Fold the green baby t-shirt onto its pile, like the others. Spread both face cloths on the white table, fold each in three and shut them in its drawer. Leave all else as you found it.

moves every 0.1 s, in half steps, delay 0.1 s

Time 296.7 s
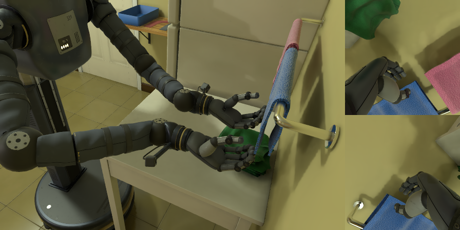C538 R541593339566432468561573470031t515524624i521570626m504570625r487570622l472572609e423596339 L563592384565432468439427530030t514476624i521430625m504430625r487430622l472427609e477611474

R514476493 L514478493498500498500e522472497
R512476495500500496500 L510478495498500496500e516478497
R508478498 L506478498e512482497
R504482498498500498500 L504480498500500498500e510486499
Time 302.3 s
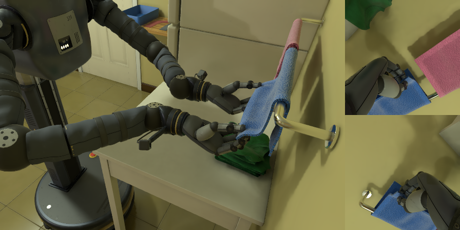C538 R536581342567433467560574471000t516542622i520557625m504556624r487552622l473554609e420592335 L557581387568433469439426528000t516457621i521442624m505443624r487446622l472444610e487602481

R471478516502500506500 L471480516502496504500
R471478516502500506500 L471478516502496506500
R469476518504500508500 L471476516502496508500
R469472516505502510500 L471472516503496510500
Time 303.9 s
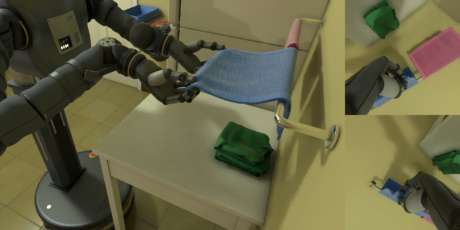C538 R510562357581457460539590481000t516542622i520557625m504556624r487552622l473554609e414579327 L532563402586457471460410514000t516456621i521442624m505443624r487446622l472444610e489599483

R477490517502500506500e504484498 L477488515500498506500
R479490515502500506500 L479492515502498506500
R483492513502500504500 L481494513502498504500
R485494513502500504500 L485494513502498504500
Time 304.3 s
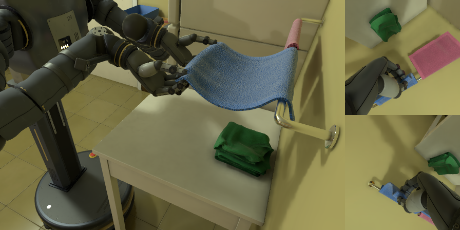C538 R505561361583461459535592483000t516543622i520557625m504556624r487552622l473554609e415576327 L527561405588461472463408512000t516456621i521442624m505443624r487446622l472444610e489599482

R490496509
L498498502
hold
hold
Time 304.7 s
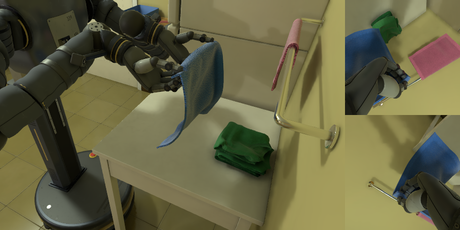C538 R504560362583462459534593483000t516543622i520557625m504556624r487552622l473554609e415575327 L526560406588462472464407511000t516456621i521442624m505443624r487446622l472444610e489598482

hold
hold
hold
hold
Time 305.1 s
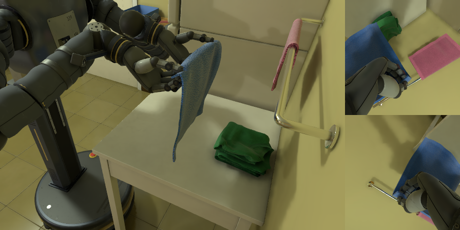C538 R504560362583462459534593483000t516543622i520557625m504556624r487552622l473554609e415575327 L526560406588462472464407511000t516456621i521442624m505443624r487446622l472444610e489598482

hold
hold
hold
hold
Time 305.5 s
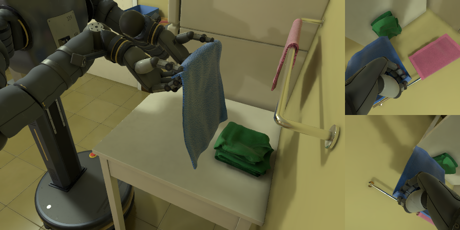C538 R504560362583462459534593483000t516543622i520557625m504556624r487552622l473554609e415575327 L526560406588462472464407511000t516456621i521442624m505443624r487446622l472444610e489598482

hold
hold
hold
hold
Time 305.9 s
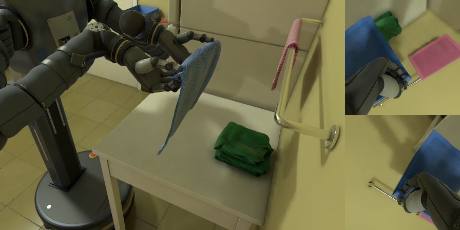C538 R504560362583462459534593483000t516543622i520557625m504556624r487552622l473554609e415575327 L526560406588462472464407511000t516456621i521442624m505443624r487446622l472444610e489598482

hold
hold
hold
hold
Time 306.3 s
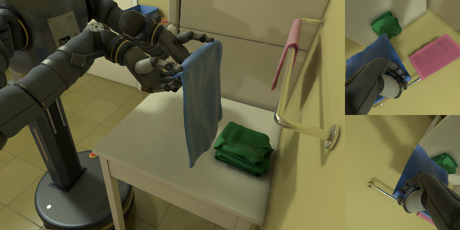C538 R504560362583462459534593483000t516543622i520557625m504556624r487552622l473554609e415575327 L526560406588462472464407511000t516456621i521442624m505443624r487446622l472444610e489598482

hold
hold
hold
hold
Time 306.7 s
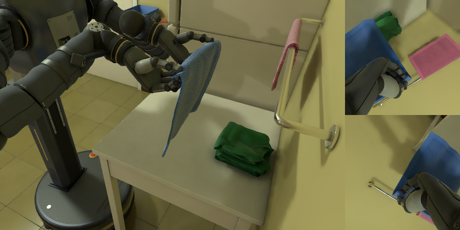C538 R504560362583462459534593483000t516543622i520557625m504556624r487552622l473554609e415575327 L526560406588462472464407511000t516456621i521442624m505443624r487446622l472444610e489598482

hold
hold
hold
hold
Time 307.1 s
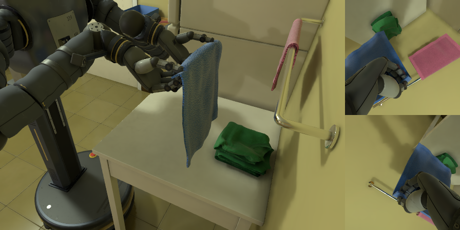C538 R504560362583462459534593483000t516543622i520557625m504556624r487552622l473554609e415575327 L526560406588462472464407511000t516456621i521442624m505443624r487446622l472444610e489598482

hold
hold
hold
hold
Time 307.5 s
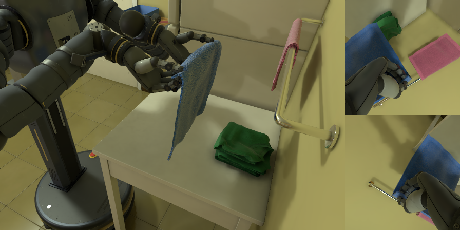C538 R504560362583462459534593483000t516543622i520557625m504556624r487552622l473554609e415575327 L526560406588462472464407511000t516456621i521442624m505443624r487446622l472444610e489598482

hold
hold
hold
hold
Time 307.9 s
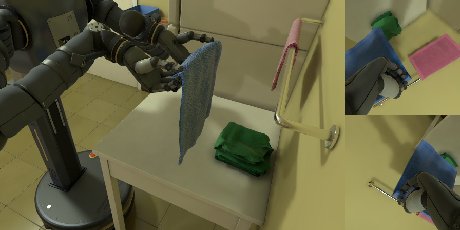C538 R504560362583462459534593483000t516543622i520557625m504556624r487552622l473554609e415575327 L526560406588462472464407511000t516456621i521442624m505443624r487446622l472444610e489598482

hold
hold
hold
hold
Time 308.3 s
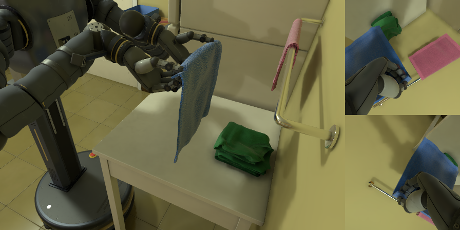C538 R504560362583462459534593483000t516543622i520557625m504556624r487552622l473554609e415575327 L526560406588462472464407511000t516456621i521442624m505443624r487446622l472444610e489598482

hold
hold
hold
hold
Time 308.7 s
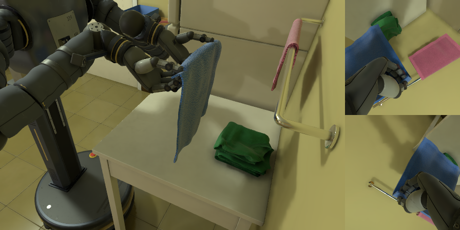C538 R504560362583462459534593483000t516543622i520557625m504556624r487552622l473554609e415575327 L526560406588462472464407511000t516456621i521442624m505443624r487446622l472444610e489598482

hold
hold
hold
hold
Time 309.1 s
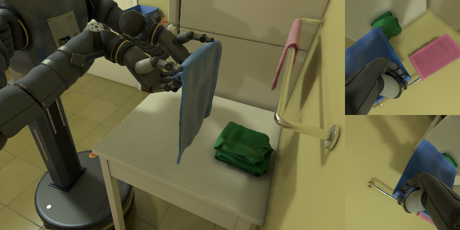C538 R504560362583462459534593483000t516543622i520557625m504556624r487552622l473554609e415575327 L526560406588462472464407511000t516456621i521442624m505443624r487446622l472444610e489598482

hold
hold
hold
hold
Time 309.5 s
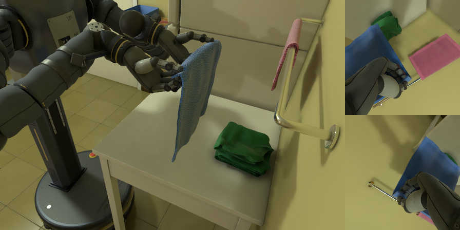C538 R504560362583462459534593483000t516543622i520557625m504556624r487552622l473554609e415575327 L526560406588462472464407511000t516456621i521442624m505443624r487446622l472444610e489598482

hold
hold
hold
hold
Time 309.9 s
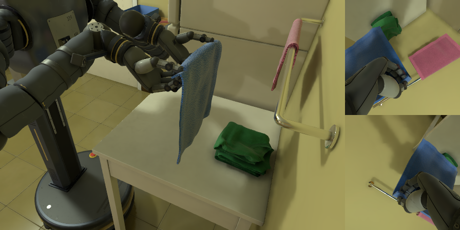C538 R504560362583462459534593483000t516543622i520557625m504556624r487552622l473554609e415575327 L526560406588462472464407511000t516456621i521442624m505443624r487446622l472444610e489598482

hold
hold
hold
hold
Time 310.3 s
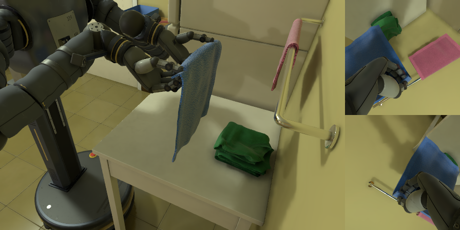C538 R504560362583462459534593483000t516543622i520557625m504556624r487552622l473554609e415575327 L526560406588462472464407511000t516456621i521442624m505443624r487446622l472444610e489598482

hold
hold
hold
hold
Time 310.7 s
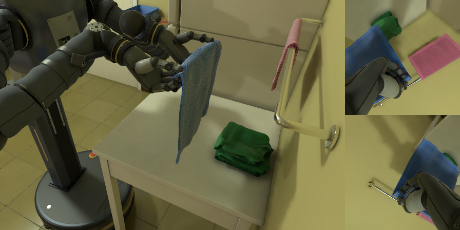C538 R504560362583462459534593483000t516543622i520557625m504556624r487552622l473554609e415575327 L526560406588462472464407511000t516456621i521442624m505443624r487446622l472444610e489598482

hold
hold
hold
hold
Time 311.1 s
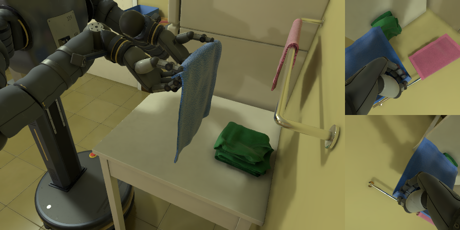C538 R504560362583462459534593483000t516543622i520557625m504556624r487552622l473554609e415575327 L526560406588462472464407511000t516456621i521442624m505443624r487446622l472444610e489598482

hold
hold
hold
hold
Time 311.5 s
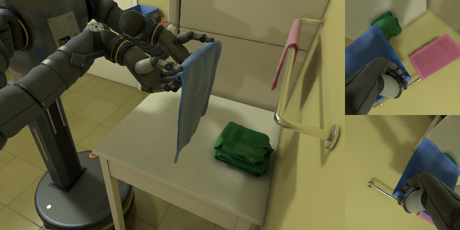C538 R504560362583462459534593483000t516543622i520557625m504556624r487552622l473554609e415575327 L526560406588462472464407511000t516456621i521442624m505443624r487446622l472444610e489598482

hold
hold
hold
hold
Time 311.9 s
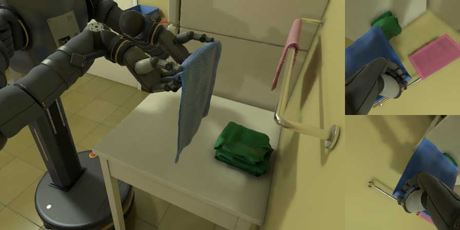C538 R504560362583462459534593483000t516543622i520557625m504556624r487552622l473554609e415575327 L526560406588462472464407511000t516456621i521442624m505443624r487446622l472444610e489598482

hold
R500502500 L500502502
R506508504502500502500 L506508504500500502500
R514516507502502504500 L512516507500500504500
R518520509502502506500 L517520509500500506500
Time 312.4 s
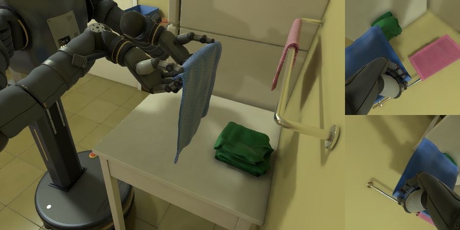C538 R506562362583464458533593484000t516543622i520557625m504556624r487552622l473554609e417576328 L527562407589464472465407511000t516456621i521442624m505443624r487446622l472444610e489599483

R519522511504502506500 L518522509502500506500
R517524509504502506500 L518524507502500506500
R517526509504502506500 L517526509502498508500
R517530509504502506500 L515530509502498508500
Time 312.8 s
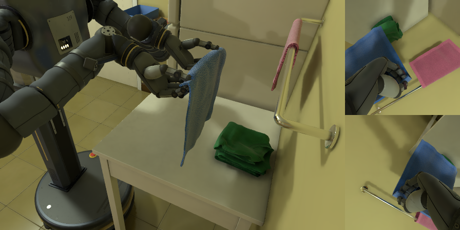C538 R509567364584468456529595486000t516543622i520557625m504556624r487552622l473554609e420578330 L531567409590468472469405510000t516456621i521442624m505443624r487446622l472444610e489601485

R515532509504502508500 L513532509502500508500
R513534509504502508500 L511534509502500508500
R509536510504502508500 L508536508502500508500
R506538508504502508500 L506540506503500510500
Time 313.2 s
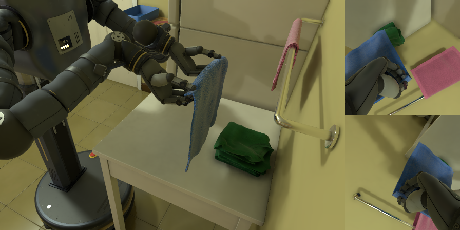C538 R512574366585474454523597489000t516543622i520557625m504556624r487552622l473554609e423580332 L534574411592474472475403508000t516456621i521442624m505443624r487446622l472444610e489603488

R504542508504502508500 L504542506503500510500
R502546508505502510500 L502544508503500510500
R502548506505504510500 L502546508503500510500e487524511
R502546506504504508500 L502548504503500510500
